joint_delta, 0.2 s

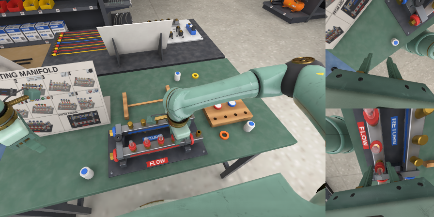R joints 76 35 -102 115 94 -92 -163, 351 -123 110, 1 0 -100, 100 10 1, 38. L joints 88 68 -94 122 114 -100 -149, 372 304 221, 0 0 -100, -82 -58 0, 41. Torso joints 451. Base. Camera 106 -17 631, 59 -14 -79, -23 -97 0

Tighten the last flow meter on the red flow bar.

R499500502495506502493462 B500500500
